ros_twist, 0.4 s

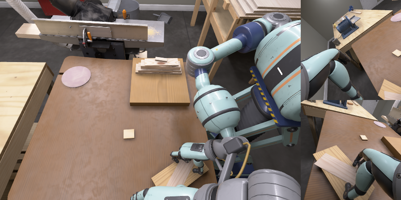R 418 248 22, 3 29 -96, 86 -50 -12, 34, tips 15 13 111, 15 81 111, 7 44 72, -10 40 64. L 530 365 261, -1 0 -100, -100 0 1, 96, tips 15 12 123, 21 -106 124, 4 -106 125, -13 -107 122. Camera 563 375 659, -2 -56 -83, -100 1 2

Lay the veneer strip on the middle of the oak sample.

right_twist: {linear: {x: 0.025, y: -0.016, z: 0.062}, angular: {x: -0.02, y: -0.01, z: 0.04}}
right_gripper: {position: 0.036}
right_thumb: {thumb_x: 0.000, thumb_y: -0.003, thumb_z: 0.002}
right_index: {index_x: 0.000, index_y: 0.004, index_z: 0.004}
right_middle: {middle_x: 0.000, middle_y: 0.000, middle_z: 0.000}
right_ring: {ring_x: 0.000, ring_y: 0.000, ring_z: 0.000}
left_twist: {linear: {x: 0.000, y: 0.000, z: 0.000}, angular: {x: 0.00, y: 0.00, z: 0.00}}
left_gripper: {position: 0.096}
left_thumb: {thumb_x: 0.000, thumb_y: 0.000, thumb_z: 0.000}
left_index: {index_x: 0.000, index_y: 0.000, index_z: 0.000}
left_middle: {middle_x: 0.000, middle_y: 0.000, middle_z: 0.000}
left_ring: {ring_x: 0.000, ring_y: 0.000, ring_z: 0.000}
